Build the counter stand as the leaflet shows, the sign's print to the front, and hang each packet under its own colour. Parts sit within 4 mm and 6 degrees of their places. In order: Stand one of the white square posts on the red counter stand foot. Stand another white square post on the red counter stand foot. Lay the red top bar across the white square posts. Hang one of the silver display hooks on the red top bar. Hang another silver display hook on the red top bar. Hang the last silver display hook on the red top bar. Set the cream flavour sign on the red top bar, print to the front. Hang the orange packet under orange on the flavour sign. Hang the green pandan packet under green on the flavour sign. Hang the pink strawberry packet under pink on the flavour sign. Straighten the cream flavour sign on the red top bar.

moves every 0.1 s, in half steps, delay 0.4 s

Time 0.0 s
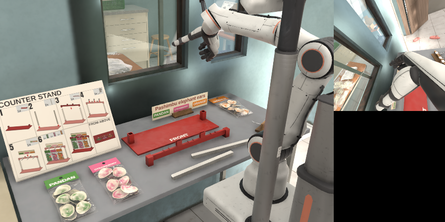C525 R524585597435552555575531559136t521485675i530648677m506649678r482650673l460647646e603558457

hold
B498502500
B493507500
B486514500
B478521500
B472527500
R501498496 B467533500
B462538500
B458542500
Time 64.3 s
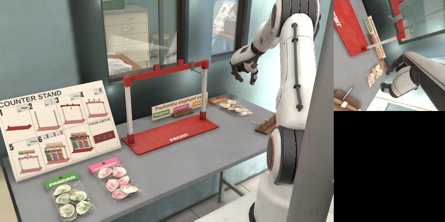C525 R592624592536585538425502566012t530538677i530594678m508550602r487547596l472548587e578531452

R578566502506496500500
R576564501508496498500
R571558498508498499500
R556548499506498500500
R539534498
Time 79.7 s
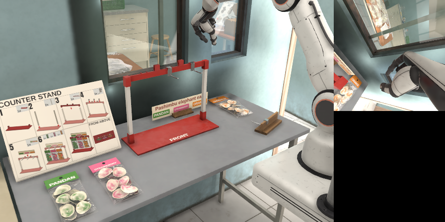C525 R551585631546581535441499580012t530538677i529594678m508550602r487547596l472548587e591520492

R526524483494532502500
R527528479494534502500
R527530479496536501500
R529530478496536501500
R531532478496536499500
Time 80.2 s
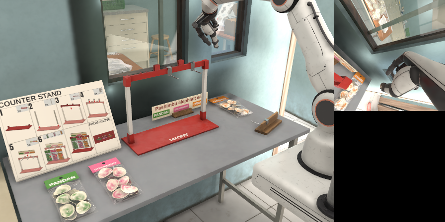C525 R555589628550583526454500589012t530538677i529594678m508550602r487547596l472548587e590521493

R531530478496536499500
R531530478496536501500
R531530478498536501500
R531532478497536499500
R530532476497536499500
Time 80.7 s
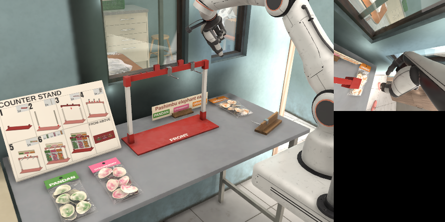C525 R562598622553585505486503599012t530538677i529594678m508550602r487547596l472548587e587524496

R533530477497536499500
R533532477497536499500
R532532475498536501500
R532532475498536501500
R532530475497536499500
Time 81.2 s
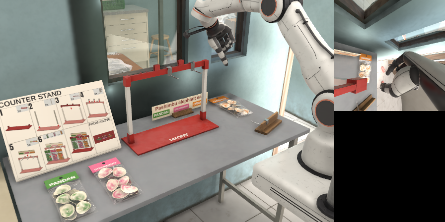C525 R570606615549586486520504598012t530538677i529594678m508550602r487547596l472548587e585529500

R532534475497536499500
R532532475497536499500
R534532475497536499500
R532530475498534501500
R532530475498536501500
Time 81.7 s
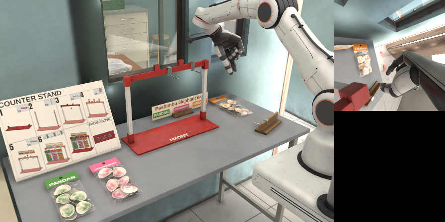C525 R578615608541586470552505585012t530538677i529594678m508550602r487547596l472548587e584535505

R532530475497536499500
R534532475497536499500
R532530475497536499500
R532530475497536499500
R530532476497534499500
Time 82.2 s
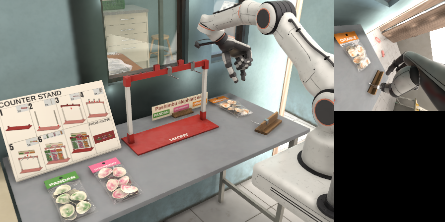C525 R586624601528586458578506563012t530538677i529594678m508550602r487547596l472548587e586540510

R532530475497534499500
R532530475497536499500
R530528476497536499500
R530530476497536499500
R530528476496534499500
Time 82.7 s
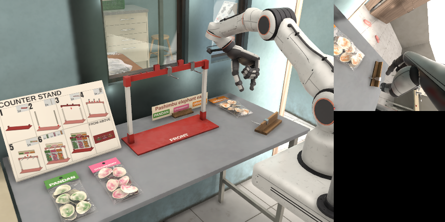C525 R593633594512586450594506533012t530538677i529594678m508550602r487547596l472548587e589546515

R530528476496534499500
R530528476497534497500
R530528476495536497500
R530528476495536497500
R529528478496534499500
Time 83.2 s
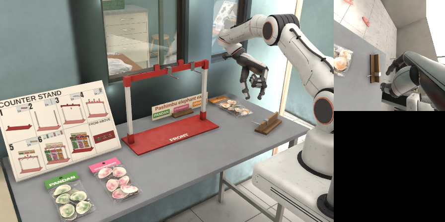C525 R600641587495585448600505499012t530538677i529594678m508550602r487547596l472548587e595552520

R526528477496534499500
R528528476495534497500
R527524479493534498500
R525524479493532498500
R522520483495524497500
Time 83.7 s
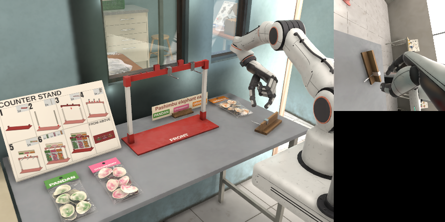C525 R607649582479584449594502466012t530538677i529594678m508550602r487547596l472548587e602558524

R513512488497516499500
R506504494498508501500
hold
R501498497500500500500
hold
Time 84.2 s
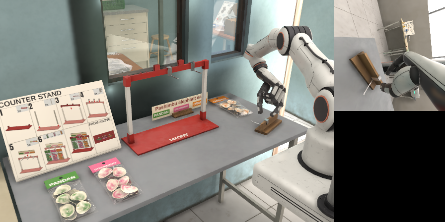C525 R613656577468582453581498441012t530539677i529594678m508550602r487547596l472548588e610563527

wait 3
R499498496
hold
R497498497
hold
hold
R501498497
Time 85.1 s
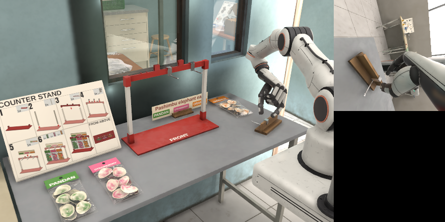C525 R614656577466582453579498439012t530538677i529594678m508550602r487547596l472548587e611564527

R503506495
R501518491501502497500
R501530491
R500532494
R501530496
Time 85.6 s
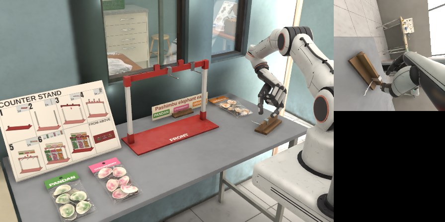C525 R613657577466582453579498439012t530538677i529594678m508550602r487547596l472548587e611564527

R501524497
R499514498
R500504500
hold
hold
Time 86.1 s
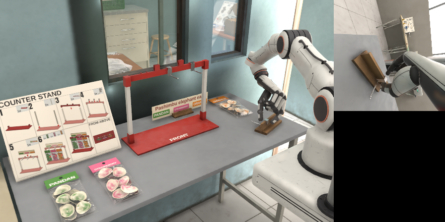C525 R614665575467582453579497438012t530538677i529594678m508550602r487547596l472548588e611567528

Rt500512500i501494500
hold
Ri501494500
Rt500506499i500494500
Ri500494500
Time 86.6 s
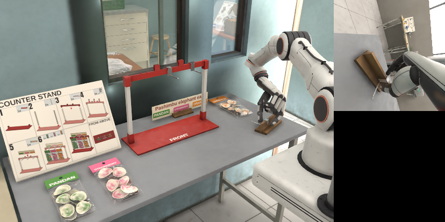C525 R614666576467582454579497438012t530539677i530594678m508550602r487547596l472548588e611568529

Rt499504499i500494500
Rt499505498
Rt500506498i499494499
Rt502507497i499492498
Rt502508497
